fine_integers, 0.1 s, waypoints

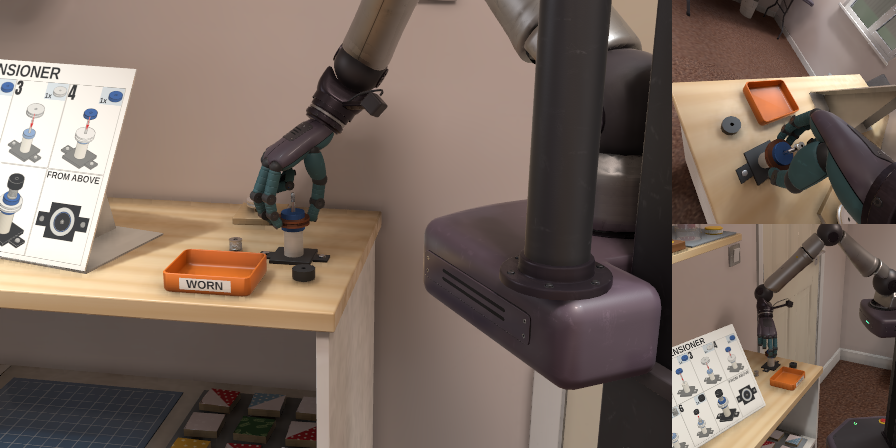R 568 152 866, 0 0 -100, -3 100 0, 42, tips 15 18 124, 24 74 125, 6 74 125, -10 40 63, -21 40 57. Base. Camera -649 593 1266, 88 -37 -30, -39 -92 0
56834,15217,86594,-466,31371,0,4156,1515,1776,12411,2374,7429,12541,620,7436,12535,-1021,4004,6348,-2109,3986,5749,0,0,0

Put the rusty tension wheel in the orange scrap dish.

56814,15234,90333,-578,31341,2,2714,1511,2957,12218,2323,6733,12441,620,6744,12352,-1018,3998,6010,-2099,3965,5476,28,30,0
